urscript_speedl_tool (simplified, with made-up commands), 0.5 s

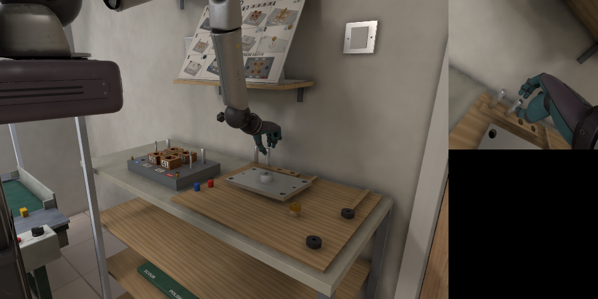R 151 287 961, 27 91 30, 61 -41 68, 27, tips 15 26 124, 24 68 125, 6 68 125, -10 40 66, -21 39 59. Base. Camera 380, 0 29 96, 100 1 0

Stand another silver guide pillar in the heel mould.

speedl(in_tool([0.000, -0.007, 0.016, 0.00, 0.00, 0.00]), a=5)
rq_move(182)
set_thumb([0.000, 0.000, 0.000])
set_index([0.000, 0.000, 0.000])
set_middle([0.000, 0.000, 0.000])
set_ring([0.000, 0.000, 0.000])
set_little([0.000, 0.000, 0.000])
set_base([0.000, 0.000, 0.000])
